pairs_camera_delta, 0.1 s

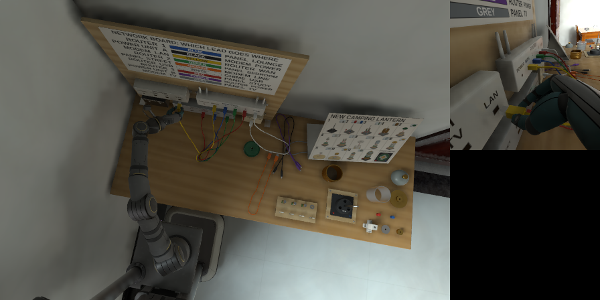R -213 -191 1209, 14 -65 74, 98 18 -3, 3, tips 13 29 103, 14 52 105, 6 38 52. Base. Camera 1356, 1 -19 -98

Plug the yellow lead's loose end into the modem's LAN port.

position x=-2 y=-4 z=+1 rotation rx=+0.0 ry=+0.4 rz=+2.0 grip=-3 thumb thumb_x=+2 thumb_y=+17 thumb_z=-6 index index_x=+2 index_y=-17 index_z=-6 middle middle_x=+0 middle_y=+0 middle_z=+0
